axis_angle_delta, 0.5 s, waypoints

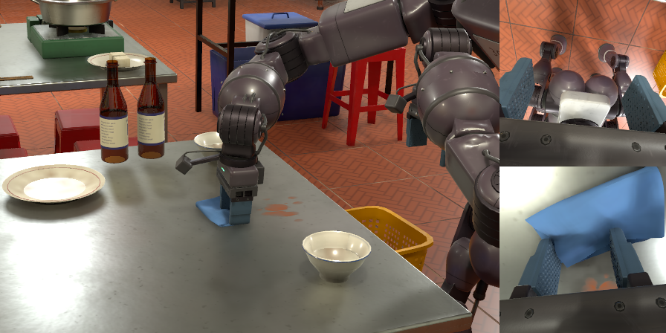R 772 -146 636, 0 -8 -100, -8 -99 8, 53. L 490 64 801, 0 0 -100, 0 -100 0, 94. Camera 1310 1191 1273, -36 -86 -36, -93 38 3

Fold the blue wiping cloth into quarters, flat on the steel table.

right position: -0.1 0.2 -0.4; rotation: -0.96 0.29 0.02 1.2; gripper: 4.8
left position: 0.0 0.0 0.0
